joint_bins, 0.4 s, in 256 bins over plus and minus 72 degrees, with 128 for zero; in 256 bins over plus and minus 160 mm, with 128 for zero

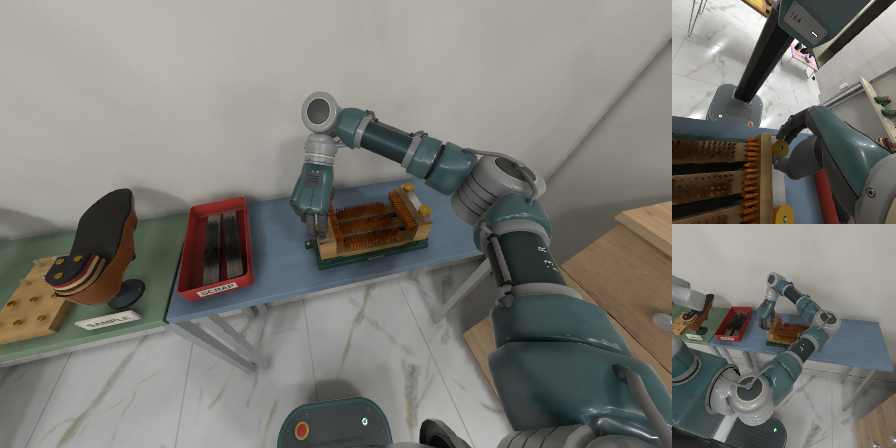R joints 86 25 -78 83 123 -106 -94, 463 -15 921, 0 0 -100, -94 33 0, 22, tips 15 28 124, 23 65 125, 6 66 125, -10 43 55, -22 42 51. Torso joints 581. Base. Camera 133 -11 1300, 66 -7 -75, -11 -99 0

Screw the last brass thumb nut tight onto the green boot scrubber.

127 136 129 135 129 143 149 18 128 133 126 128 127 128 128 127 128 128 128 128 128 128 128 128 128 128 128
